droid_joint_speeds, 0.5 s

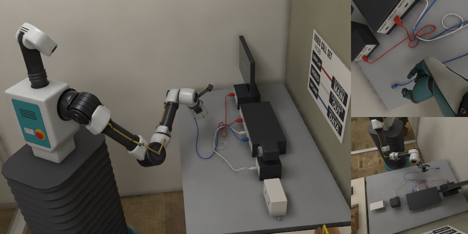R joints 19 34 102 36 -79 141, 579 -387 113, 81 47 -36, -7 -52 -85, 15, tips 15 25 124, 15 68 125, 6 43 74, -10 40 66, -21 39 60. Torso joints 319. Base. Camera -878 -1119 1192, 70 42 -57, 45 -89 -10

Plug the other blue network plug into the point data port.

[0.24, -0.54, -0.33, -0.82, 0.11, -0.98, 0.84, 0.000, 0.000, 0.000, 0.000, 0.000, 0.000, 0.000, 0.000, 0.000, 0.000, 0.000, 0.000, 0.000, 0.000, 0.000, 0.000, 0.000, 0.000, -0.002]
